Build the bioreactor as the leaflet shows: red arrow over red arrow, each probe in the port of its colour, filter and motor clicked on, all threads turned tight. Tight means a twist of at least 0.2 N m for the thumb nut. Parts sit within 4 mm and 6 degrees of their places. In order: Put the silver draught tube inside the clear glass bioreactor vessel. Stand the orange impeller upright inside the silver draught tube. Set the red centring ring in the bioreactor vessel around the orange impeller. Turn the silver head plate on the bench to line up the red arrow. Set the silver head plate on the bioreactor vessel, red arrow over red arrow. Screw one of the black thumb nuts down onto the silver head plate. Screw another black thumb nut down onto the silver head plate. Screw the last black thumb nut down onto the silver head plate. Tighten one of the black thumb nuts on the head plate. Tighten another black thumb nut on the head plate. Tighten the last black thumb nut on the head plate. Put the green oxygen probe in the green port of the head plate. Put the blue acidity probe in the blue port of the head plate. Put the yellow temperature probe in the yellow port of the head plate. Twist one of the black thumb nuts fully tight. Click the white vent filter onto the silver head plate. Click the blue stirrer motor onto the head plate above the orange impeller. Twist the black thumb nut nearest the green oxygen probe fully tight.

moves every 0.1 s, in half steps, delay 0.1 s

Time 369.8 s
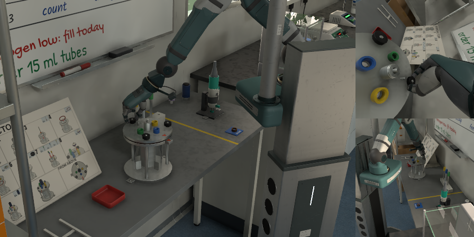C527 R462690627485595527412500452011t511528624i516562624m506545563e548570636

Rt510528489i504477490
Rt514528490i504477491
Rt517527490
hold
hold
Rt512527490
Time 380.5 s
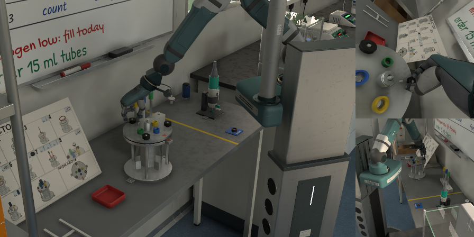C527 R462690627495599516405500469011t518527625i515562624m507545563e548571637

R500498510487520496500
R500498510489516498500t496520492
R504498509494510499500t488503499i503481492
R508498511t491504498
Rt491501500i503483492
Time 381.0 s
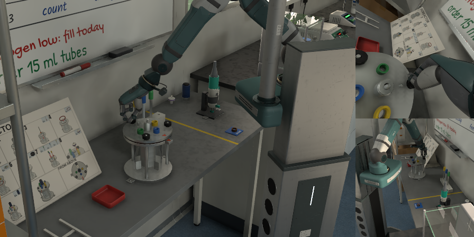C527 R461690627498600507402500482000t528553615i516557623m507545563e547571638

Rt491503499
R508496511
R508488511
R508480511500502498500
R510472508t498500500
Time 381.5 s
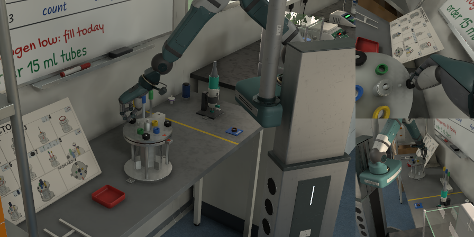C527 R461689627498600507402500482000t525555615i516558623m507545563e548571638

R509470504
R504478501
R500492498
R500500498
hold
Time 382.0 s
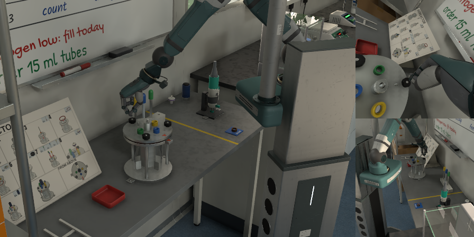C527 R462685628499600507401500483000t527552616i517552621m507545563e551568638

Rt492481508i499509503m500499508
Rt490471508i498519504
R500500502
Rt494482503
Rt497493501i499504501m499500502
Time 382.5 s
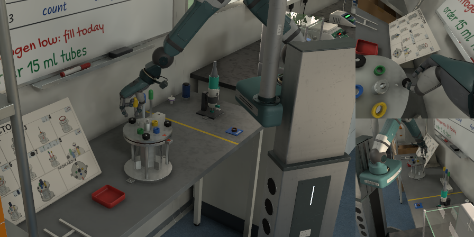C527 R462685628499600507401500483014t518527623i515569625m507544571e551568638

Rm499500502
Rm500500502
Rm500500502
Rm500500502
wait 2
R512488498505494503500t500501500
R524476495507486505500
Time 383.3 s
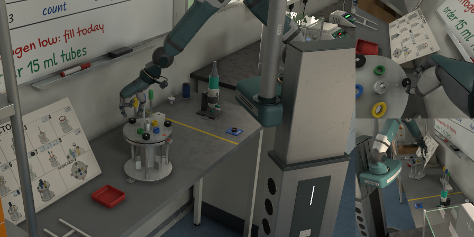C527 R462685628499600507401500483020t516523624i515571626m506543574e551568638

R541476492514480507500
R553484489516474509500
R559494488520470508500
R559498488520468508500
R560502486520470510500
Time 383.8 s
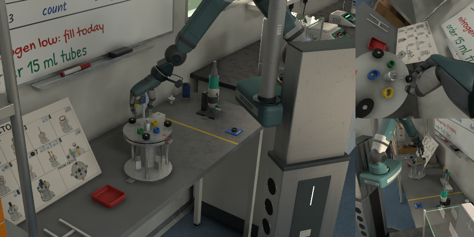C527 R470680627491598516406497467019t516523624i515571626m506543574e559561637

R560506486520470510500
R561510488520470510500
R561514488520470510500
R559518488520470510500
R555526489518472511500
